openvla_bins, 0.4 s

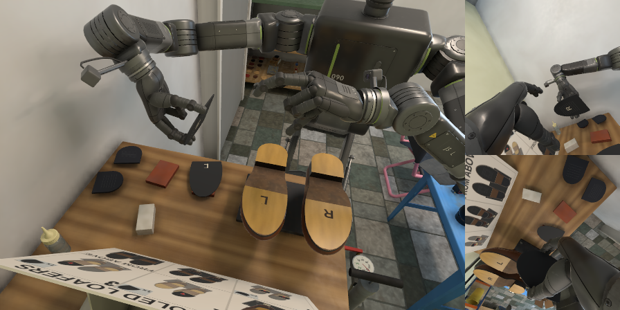R -82 -62 567, 89 45 7, -35 56 75, 81, tips 15 -4 125, 23 90 125, 7 95 126, -10 43 56, -22 42 51. L 82 -82 499, -82 34 47, 58 56 59, 96, tips 15 12 123, 23 -106 124, 6 -106 125, -10 -40 66, -21 -39 60. Base. Camera 578, 4 -71 -70

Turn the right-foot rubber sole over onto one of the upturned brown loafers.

162 128 106 101 183 64 177 128 128 128 128 128 128 128 128 128 128 128 128 128 128 128 118 118 129 115 131 164 255 128 128 128 128 128 128 128 128 128 128 128 128 128 128 128 128 128 128
